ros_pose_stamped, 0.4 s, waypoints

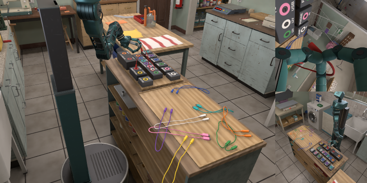R 483 235 1090, 82 -46 -34, 31 -13 94, 0, tips 0 -6 133, 9 5 137, -9 5 137. Base. Camera -161 -1193 1717, 33 77 -54, 92 -39 1
pose: {position: {x: 0.4828, y: 0.2348, z: 1.0904}, orientation: {x: 0.698, y: 0.427, z: 0.280, w: 0.502}}
gripper: {position: 0.0005}
thumb: {thumb_x: 0.0000, thumb_y: -0.0056, thumb_z: 0.1332}
index: {index_x: 0.0086, index_y: 0.0049, index_z: 0.1375}
middle: {middle_x: -0.0088, middle_y: 0.0051, middle_z: 0.1372}
base: {forward: 0.0000, left: 0.0000, turn_left: 0.000}

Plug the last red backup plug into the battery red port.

pose: {position: {x: 0.4499, y: 0.3106, z: 1.0715}, orientation: {x: 0.834, y: 0.265, z: 0.193, w: 0.443}}
gripper: {position: 0.0000}
thumb: {thumb_x: 0.0000, thumb_y: 0.0022, thumb_z: 0.1280}
index: {index_x: -0.0104, index_y: -0.0060, index_z: 0.1204}
middle: {middle_x: 0.0092, middle_y: -0.0059, middle_z: 0.1211}
